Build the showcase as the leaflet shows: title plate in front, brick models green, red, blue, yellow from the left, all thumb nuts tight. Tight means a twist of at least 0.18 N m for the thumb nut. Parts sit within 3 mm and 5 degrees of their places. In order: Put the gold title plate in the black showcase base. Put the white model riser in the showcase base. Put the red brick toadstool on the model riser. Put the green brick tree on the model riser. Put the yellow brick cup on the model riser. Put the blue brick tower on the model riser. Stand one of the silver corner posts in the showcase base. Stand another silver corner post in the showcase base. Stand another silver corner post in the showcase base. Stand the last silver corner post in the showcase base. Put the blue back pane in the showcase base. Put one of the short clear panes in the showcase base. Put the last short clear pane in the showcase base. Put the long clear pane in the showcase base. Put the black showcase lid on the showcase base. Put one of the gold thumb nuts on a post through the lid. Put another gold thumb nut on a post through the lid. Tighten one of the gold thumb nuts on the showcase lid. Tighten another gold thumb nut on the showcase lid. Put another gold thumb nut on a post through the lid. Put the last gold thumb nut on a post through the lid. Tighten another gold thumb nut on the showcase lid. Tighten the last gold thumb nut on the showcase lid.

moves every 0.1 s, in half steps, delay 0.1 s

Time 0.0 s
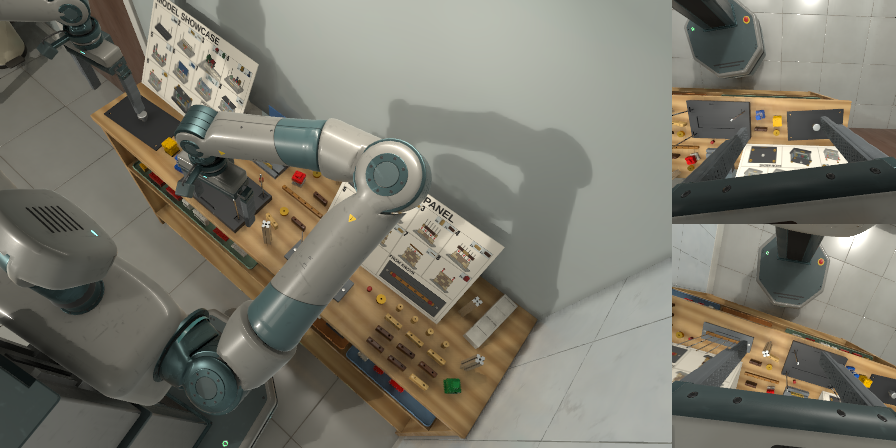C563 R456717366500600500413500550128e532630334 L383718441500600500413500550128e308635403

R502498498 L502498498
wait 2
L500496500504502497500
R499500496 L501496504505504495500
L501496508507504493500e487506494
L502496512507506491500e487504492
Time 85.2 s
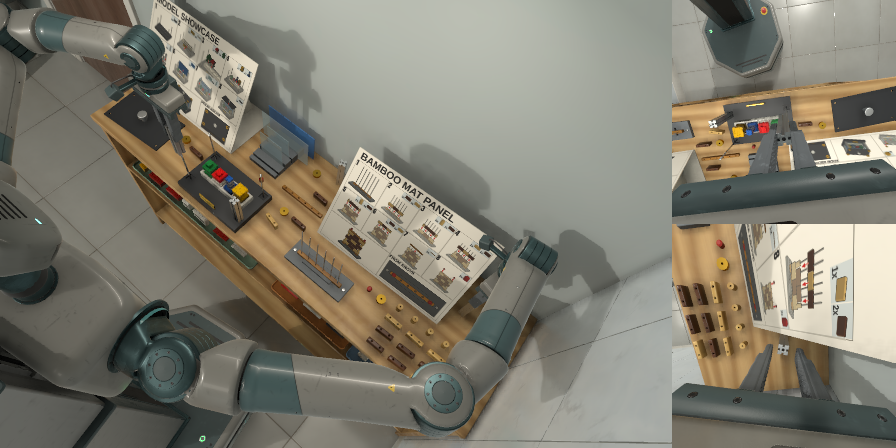C563 R612753328500600500582500558039e556682263 L417727422500600499423500564020e337676444

hold
hold
R497522496500502500500 L498512500
R497546494 L498522502
R497564494 L498526502
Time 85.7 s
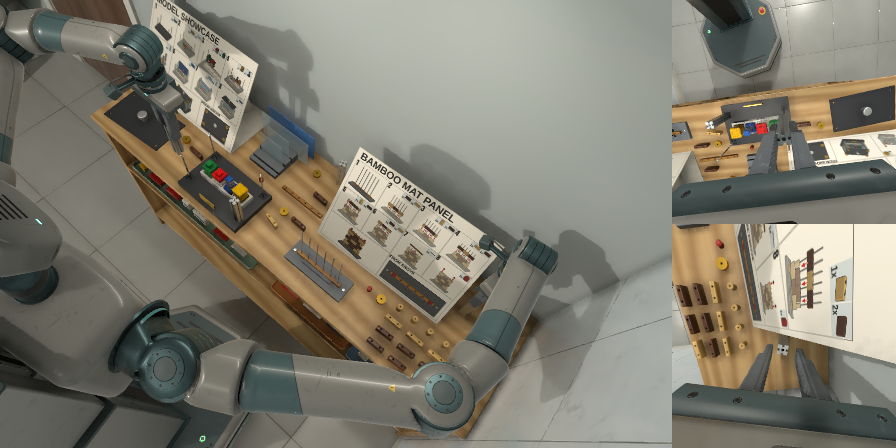C563 R612753328500600500582500558039e556682263 L417728423500600500423500564020e336677444

R497562496 L498522502
R496550499 L498538500
R496536499 L496558499
L496576499
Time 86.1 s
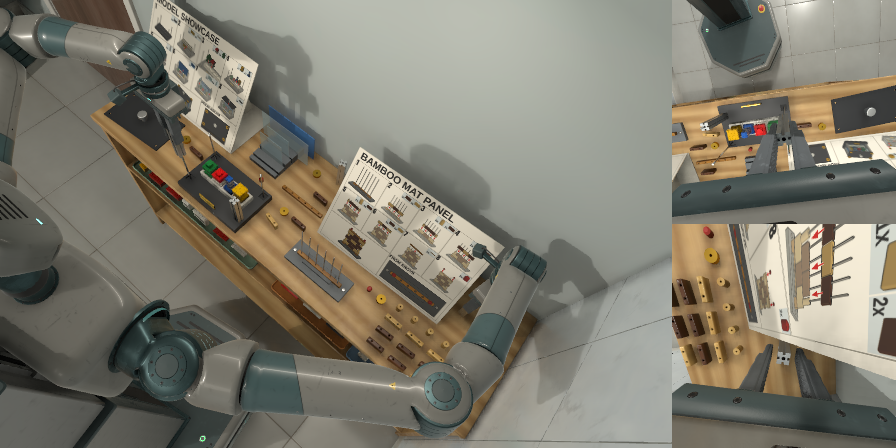C563 R612765327500600500582500557039e556686263 L417733424500600499423500564020e335680444

R498506500500500500476 L498582498
L498582498e498542502
Re502496512 L498582498e500542502
L498576498
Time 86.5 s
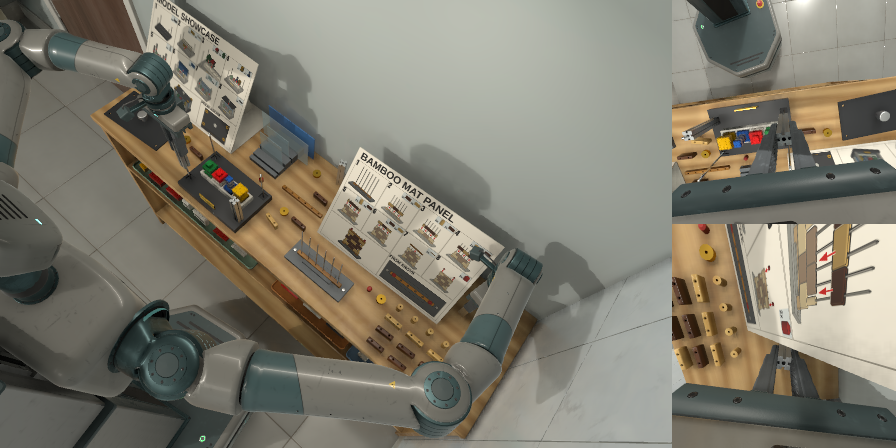C563 R612767327500600500582500557019e556687264 L417747423500600499423500564020e335688445

R498498498500500500495 L498570498
L496558499
L496542501
L498522498
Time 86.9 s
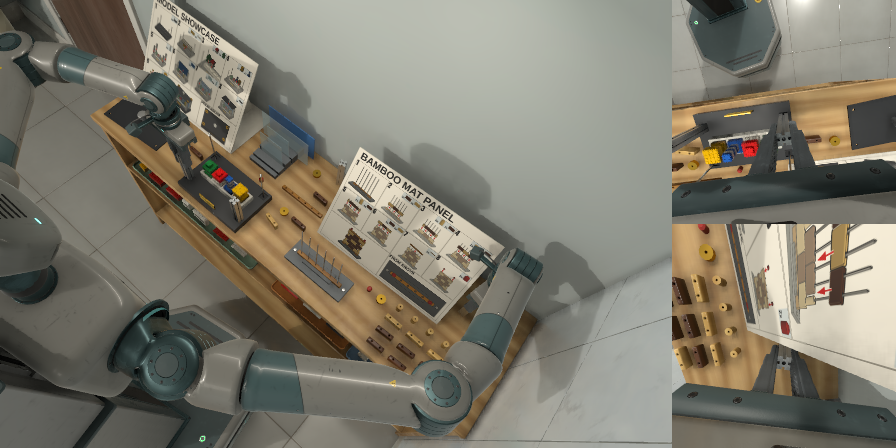C563 R612767327500600500582500557019e556686264 L417759423500600499423500564020e335695445

hold
hold
hold
R496460499 L498500500500500500514
R496420499 L498500500500500500511
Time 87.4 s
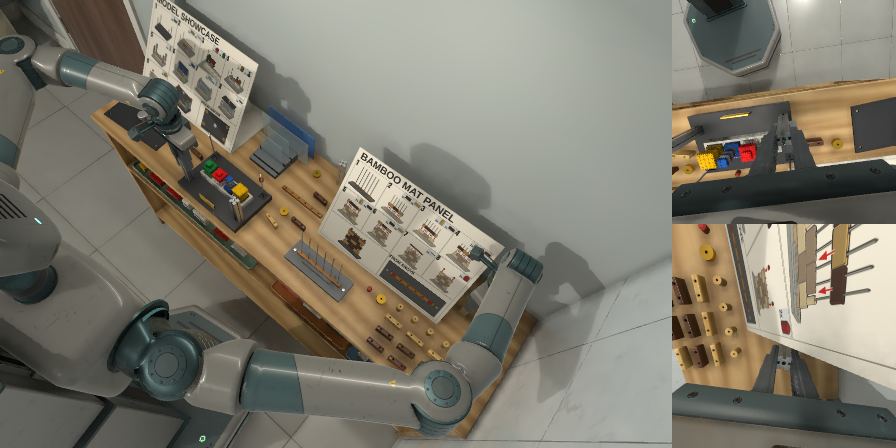C563 R612767327500600500582500557019e556686264 L417763423500600500423500564020e334697445

R496376501
R496354501e495452509
R498342500e495446517 L496498499
R496340501e491442520 L496492499
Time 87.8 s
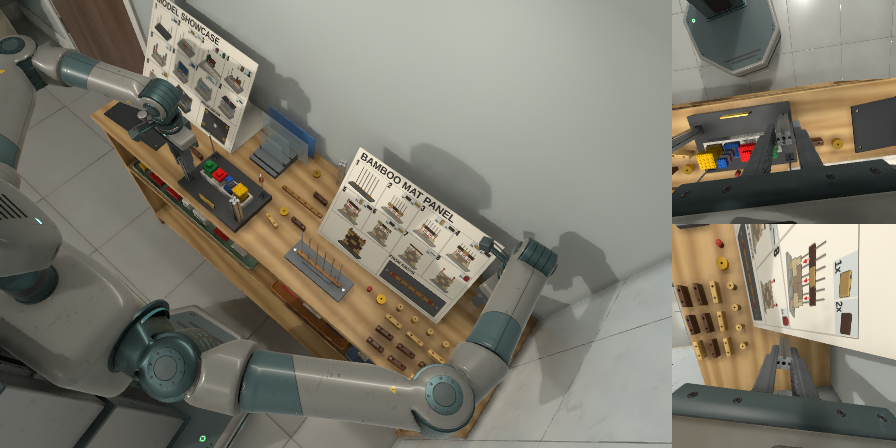C563 R612750327500600500582500557019e556681262 L417763423500600500423500564031e334697445

R488344504 L498464500
R474354513500498500500 L496430501500500500519
R439388533500496500500 L491396510
R404426555500494498500 L479388522
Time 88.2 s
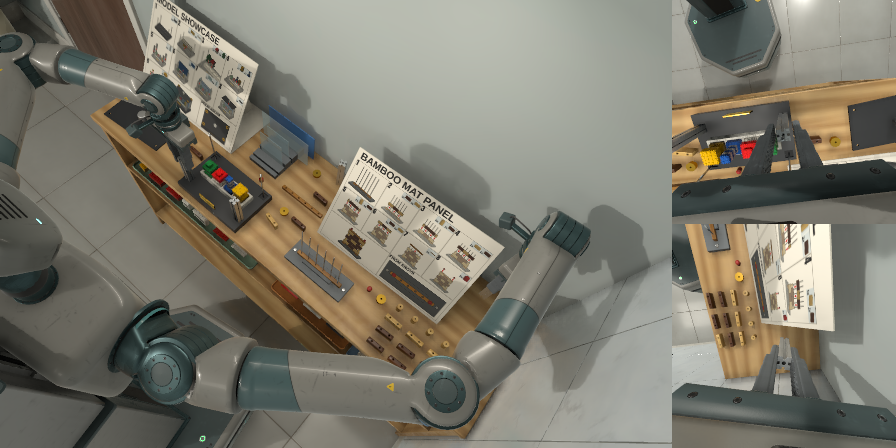C563 R611724328500600500582500557019e555672265 L417758424500600500423500564040e334694445

R378466571498494500500 L456422552500498500500e452458492
R367490577500494500500 L432472578500496500500e423486487
R363502580500494502500e499488518 L417520599
R361508580500492502500e498484525 L414544604500496500500
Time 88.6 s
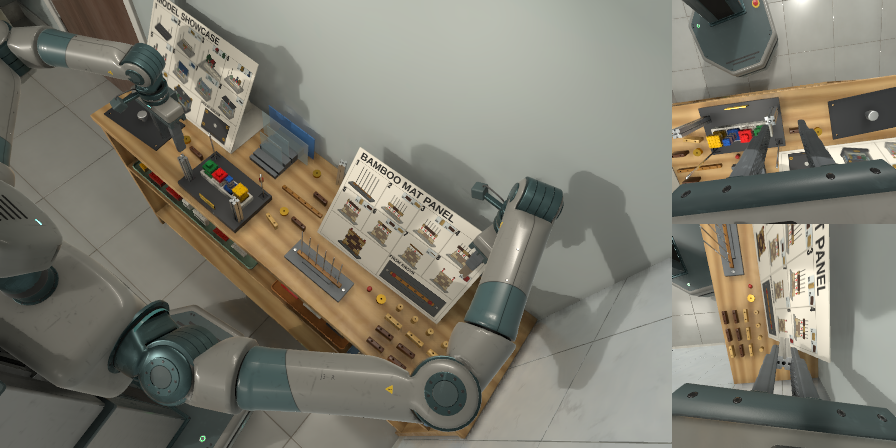C563 R593715339501600500580499560019e554669265 L411744431500600500423500564050e327687444

R363508580500492502500 L414554604502496500500
R363510578500492502500 L416556601502496500500
R363510580501494504500 L414558602502496502500
R363510580501494504500e497476565 L414558602502494500500
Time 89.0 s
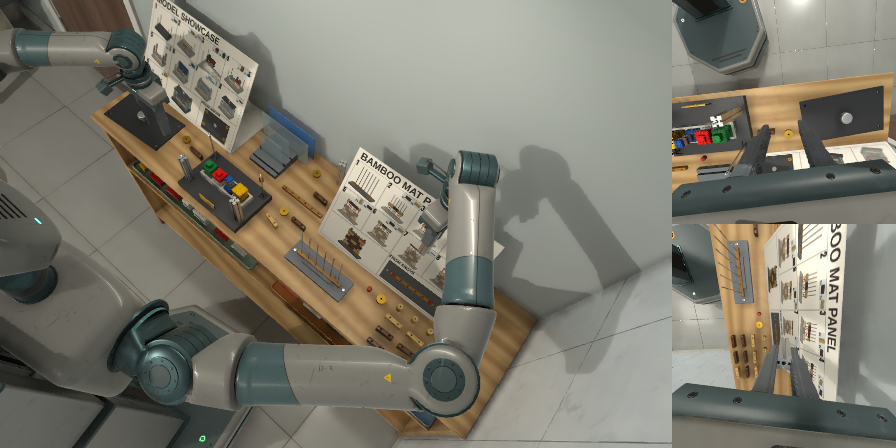C563 R570717352501600500577499564019e554666270 L396752449500600499421501562050e312692440

R363510580501494504500e493470576 L416558603
R363510580502492502500e489470581 L416556601502496500500
R361510578502492502500e487472589 L424554592502496500500
R363510580502492502500e482472596 L432550580502496502500
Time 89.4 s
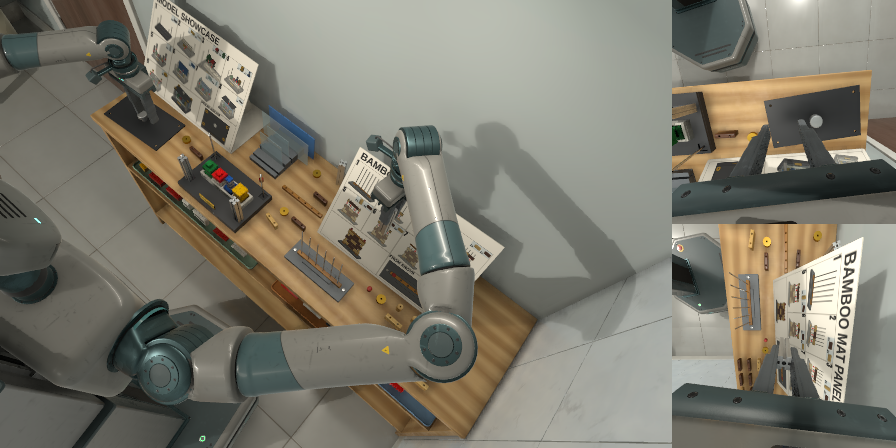C563 R547718366501600499575500566019e552661282 L382763467500600499420501560050e302696436

R363510580500494502500e477472605 L453544557
R365510579500494502500e470474611 L469538536
R363510580500494502500e464474613 L487524516
R365510577502492502500e457476617
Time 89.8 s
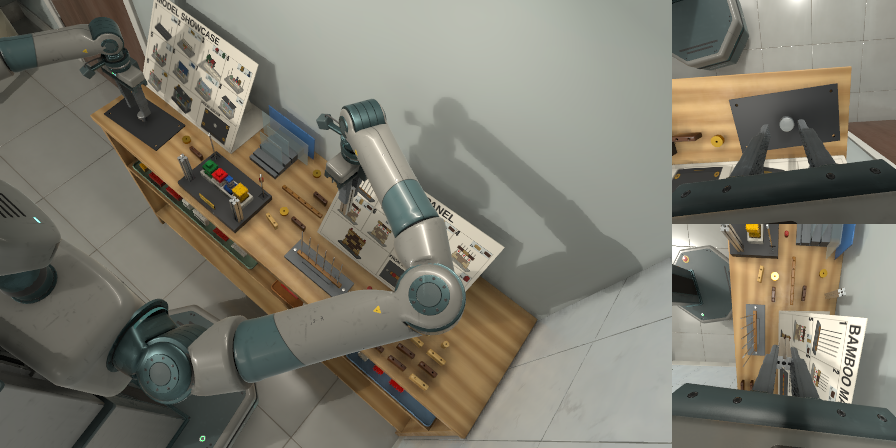C563 R523720380501600499572500569019e549656299 L372771478500600499419501558050e299699435

R365510577502492502500e451478618 L498500500
R365510577502492502500e443482619
R365510577500494502500e435486620
R367510577500494502500e429490619
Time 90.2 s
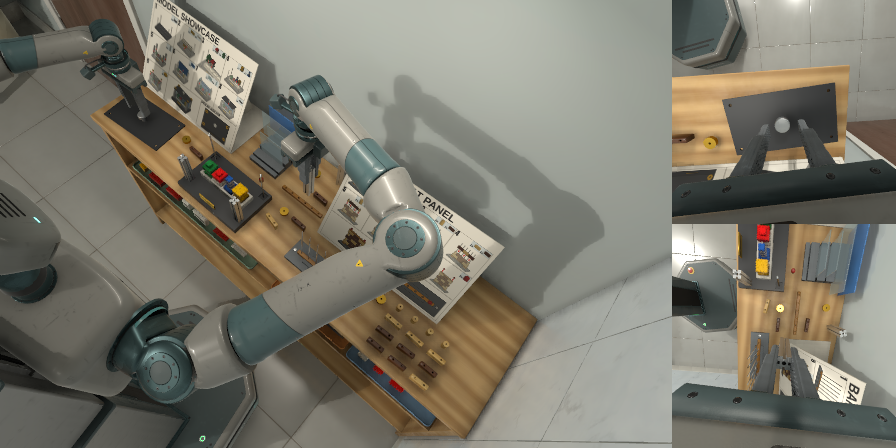C563 R500722394501600500569500573019e540651319 L371773480500600500419500558050e299700434

R376510571502494502500
R389510563502494502500
R417514546
R442518530502496502500
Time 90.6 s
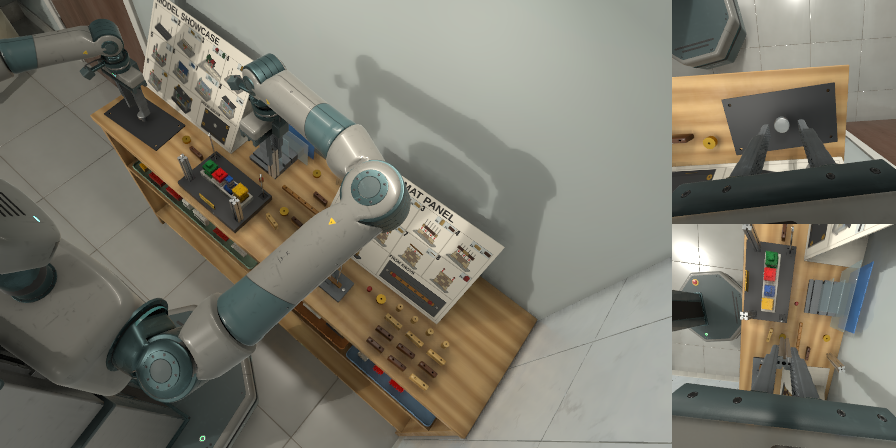C563 R478724407501600500566500575019e528649338 L371773480500600500419500558050e299700434

R470514515
hold
R498500498500500500500
hold
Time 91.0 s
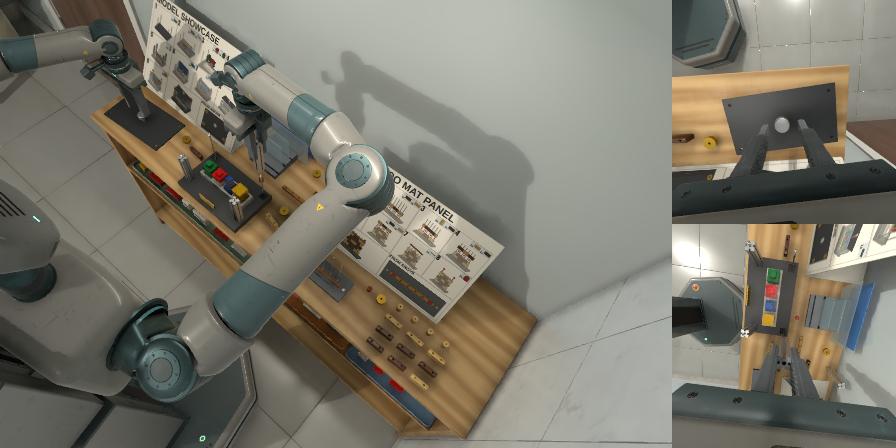C563 R471727411500600500565500576019e523650344 L371773480500600500419500558050e299700434

hold
hold
hold
R503498495 L503496495
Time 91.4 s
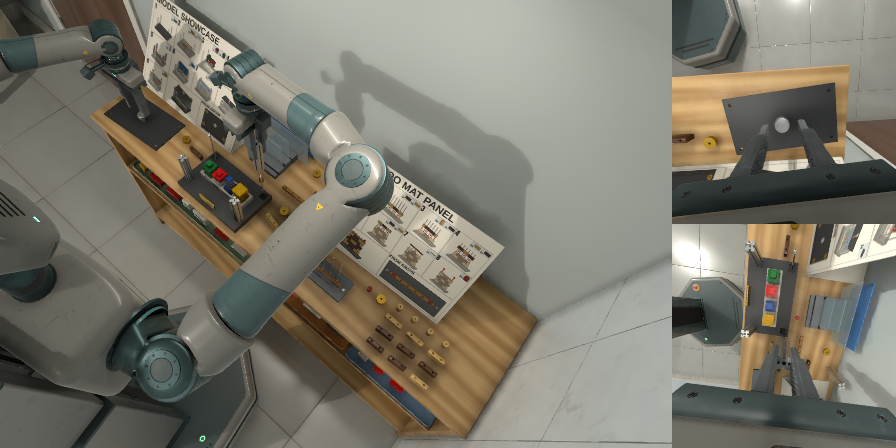C563 R470727411500600500565500576019e523650344 L371773480500600500419500558050e299700434

R505498495 L505496495
R505500495
hold
R501498496
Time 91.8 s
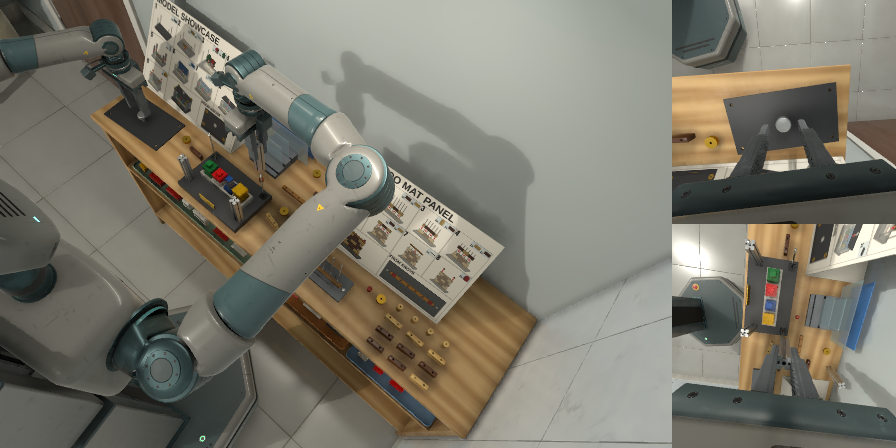C563 R471727411500600500565500576019e523650344 L372773479500600500419500558050e299700435

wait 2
R499512494
R499524492
R499526492
R499522496
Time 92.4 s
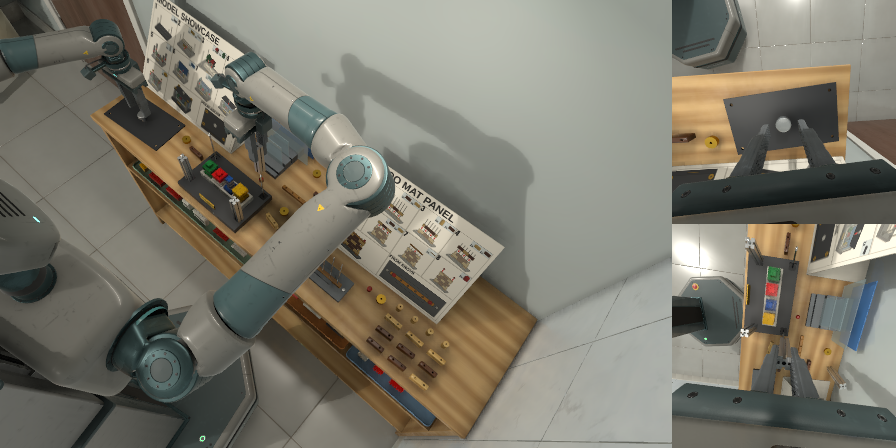C563 R471729410500600500565500576019e524651344 L372773479500600500419500558050e299700435

R499536496e500516510
R501558496
R501576496
R502582498
